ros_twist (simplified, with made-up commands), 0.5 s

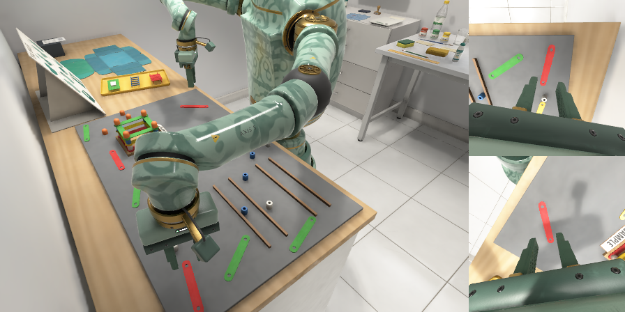R 370 -74 116, 0 0 -100, 35 94 0, 32. L 515 629 118, 1 -1 -100, 100 7 1, 33. Base. Camera 508 908 550, -22 -75 -63, -95 30 -2

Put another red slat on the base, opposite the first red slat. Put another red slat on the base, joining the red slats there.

right_twist: {linear: {x: 0.001, y: -0.003, z: -0.163}, angular: {x: 0.00, y: 0.00, z: 0.00}}
right_gripper: {position: 0.031}
left_twist: {linear: {x: 0.001, y: 0.001, z: -0.167}, angular: {x: 0.00, y: 0.00, z: 0.00}}
left_gripper: {position: 0.033}
cmd_vel: {linear: {x: 0.000, y: 0.000}, angular: {z: 0.000}}
